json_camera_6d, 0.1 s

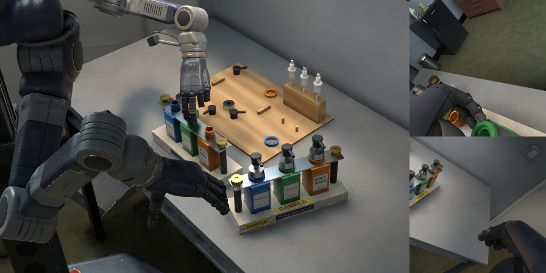R -34 126 1084, 7 77 63, 92 -29 26, 96, tips 15 -12 123, 21 106 124, 4 106 125, -13 107 122, -28 104 102. L -35 -66 1675, 7 77 63, 2 -63 78, 33, tips 15 -22 124, 24 -70 125, 6 -69 125, -10 -42 56, -22 -42 51. Base. Camera 1160, -7 -77 -63
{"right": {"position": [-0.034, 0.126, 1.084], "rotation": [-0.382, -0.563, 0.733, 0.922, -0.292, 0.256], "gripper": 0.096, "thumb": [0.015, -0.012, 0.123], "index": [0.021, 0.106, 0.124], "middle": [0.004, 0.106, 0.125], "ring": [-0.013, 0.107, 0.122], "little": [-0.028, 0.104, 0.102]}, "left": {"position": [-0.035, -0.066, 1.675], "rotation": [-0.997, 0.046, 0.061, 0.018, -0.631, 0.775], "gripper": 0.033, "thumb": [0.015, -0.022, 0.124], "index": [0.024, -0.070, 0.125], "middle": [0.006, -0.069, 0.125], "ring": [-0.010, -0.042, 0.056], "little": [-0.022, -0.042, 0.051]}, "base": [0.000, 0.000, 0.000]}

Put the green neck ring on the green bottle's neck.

{"right": {"position": [-0.034, 0.126, 1.084], "rotation": [-0.382, -0.563, 0.733, 0.922, -0.292, 0.256], "gripper": 0.096, "thumb": [0.015, -0.012, 0.123], "index": [0.021, 0.106, 0.124], "middle": [0.004, 0.106, 0.125], "ring": [-0.013, 0.107, 0.122], "little": [-0.028, 0.104, 0.102]}, "left": {"position": [-0.035, -0.058, 1.681], "rotation": [-0.997, 0.046, 0.061, 0.018, -0.631, 0.775], "gripper": 0.018, "thumb": [0.016, -0.036, 0.121], "index": [0.023, -0.063, 0.124], "middle": [0.006, -0.063, 0.123], "ring": [-0.010, -0.042, 0.057], "little": [-0.021, -0.041, 0.051]}, "base": [0.000, 0.000, 0.000]}
